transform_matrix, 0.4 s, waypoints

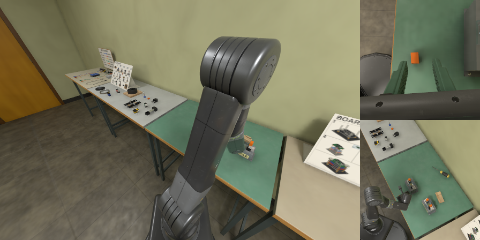R 378 -122 66, 29 43 -85, 85 -53 3, 38. Base. Camera -83 0 618, 79 1 -61, 1 -100 0
matrix: 0.438 0.850 0.293 0.378 0.733 -0.526 0.431 -0.122 0.520 0.026 -0.854 0.066; gripper: 0.038
base: 0.000 0.000 0.000

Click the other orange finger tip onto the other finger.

matrix: 0.444 0.854 0.271 0.369 0.735 -0.520 0.435 -0.120 0.513 0.006 -0.858 0.058
